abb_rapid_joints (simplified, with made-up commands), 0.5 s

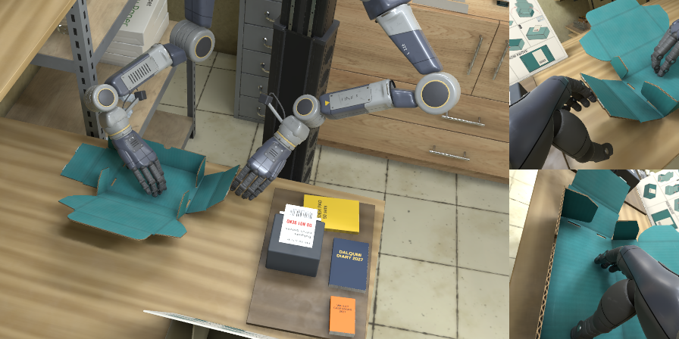R joints 1 23 17 61 32 -86 -97, 477 -170 865, 1 3 -100, 22 98 3, 96, tips 15 -12 123, 21 106 124, 4 107 125, -12 107 121, -28 105 102. L joints 60 54 -138 102 -23 -41 119, 400 73 915, 14 -39 -91, -99 2 -16, 68, tips 15 -5 124, 21 -88 125, 4 -89 126, -13 -88 122, -27 -91 108. Torso joints 748. Base. Camera 1413 524 2174, -62 -26 -74, -45 89 6
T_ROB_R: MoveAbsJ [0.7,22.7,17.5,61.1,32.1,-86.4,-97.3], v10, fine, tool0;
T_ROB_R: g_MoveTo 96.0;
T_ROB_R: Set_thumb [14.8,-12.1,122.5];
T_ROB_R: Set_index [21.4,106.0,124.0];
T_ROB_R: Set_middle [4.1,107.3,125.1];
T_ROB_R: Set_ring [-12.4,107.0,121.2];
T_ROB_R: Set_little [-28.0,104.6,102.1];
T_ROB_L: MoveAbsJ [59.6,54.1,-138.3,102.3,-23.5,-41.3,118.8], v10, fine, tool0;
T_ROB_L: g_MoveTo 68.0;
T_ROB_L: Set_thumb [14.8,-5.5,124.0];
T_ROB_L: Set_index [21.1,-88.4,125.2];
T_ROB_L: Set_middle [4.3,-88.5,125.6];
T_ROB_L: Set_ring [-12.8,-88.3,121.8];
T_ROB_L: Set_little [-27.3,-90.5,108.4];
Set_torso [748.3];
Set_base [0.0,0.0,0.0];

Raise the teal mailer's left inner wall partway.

T_ROB_R: MoveAbsJ [0.4,22.8,17.1,58.7,30.9,-84.4,-96.9], v20, fine, tool0;
T_ROB_R: g_MoveTo 88.9;
T_ROB_R: Set_thumb [16.7,-8.2,123.5];
T_ROB_R: Set_index [21.5,106.0,123.6];
T_ROB_R: Set_middle [-1.0,106.3,126.8];
T_ROB_R: Set_ring [-12.4,106.8,121.3];
T_ROB_R: Set_little [-27.9,104.6,102.1];
T_ROB_L: MoveAbsJ [44.6,55.0,-127.5,106.2,-7.9,-56.0,109.4], v150, fine, tool0;
T_ROB_L: Set_thumb [14.6,-6.2,124.7];
T_ROB_L: Set_index [21.3,-88.4,125.2];
T_ROB_L: Set_ring [-12.8,-88.4,121.8];
T_ROB_L: Set_little [-27.2,-90.5,108.4];
Set_torso [746.1];
Set_base [0.1,0.0,0.0];
